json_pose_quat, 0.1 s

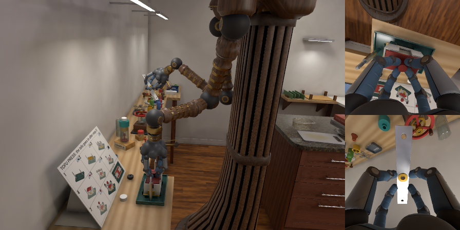R 535 -454 1257, 69 -33 -64, 72 36 59, 44, tips 0 -32 178, 33 2 178, 2 32 177, -31 -2 177. L 406 339 1001, -1 -1 -100, -87 49 0, 21, tips 0 20 177, 20 1 177, 0 -20 177, -21 0 178. Base. Camera 293 1374 1659, 3 -94 -33, -100 -5 4
{"right": {"position": [0.535, -0.454, 1.257], "rotation": [0.414, 0.557, 0.714, 0.092], "gripper": 0.044, "thumb": [0.000, -0.032, 0.178], "index": [0.033, 0.002, 0.178], "middle": [0.002, 0.032, 0.177], "ring": [-0.031, -0.002, 0.177]}, "left": {"position": [0.406, 0.339, 1.001], "rotation": [0.005, 0.507, -0.862, 0.001], "gripper": 0.021, "thumb": [0.000, 0.020, 0.177], "index": [0.020, 0.001, 0.177], "middle": [0.000, -0.020, 0.177], "ring": [-0.021, 0.000, 0.178]}, "base": [0.000, 0.000, 0.000]}

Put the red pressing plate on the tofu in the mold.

{"right": {"position": [0.534, -0.454, 1.257], "gripper": 0.029, "thumb": [0.002, -0.019, 0.172], "index": [0.015, -0.011, 0.169], "middle": [-0.010, 0.017, 0.170], "ring": [-0.017, 0.010, 0.170]}, "left": {"position": [0.406, 0.339, 0.992], "gripper": 0.006, "thumb": [0.000, 0.015, 0.175], "index": [0.011, 0.001, 0.173], "middle": [0.001, -0.012, 0.173], "ring": [-0.012, 0.001, 0.173]}}
